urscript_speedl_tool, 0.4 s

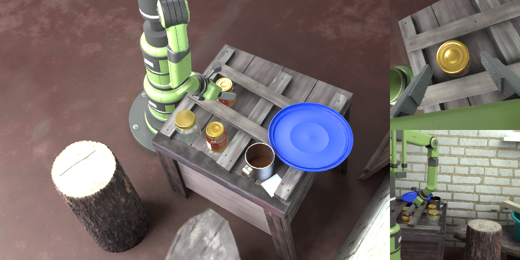R 52 1169 813, 52 75 42, 72 -12 -68, 94. Camera 1756, -3 87 49, 100 3 0

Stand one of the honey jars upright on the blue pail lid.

speedl(in_tool([-0.016, 0.000, 0.083, 0.01, 0.01, 0.00]), a=5)
rq_move(115)
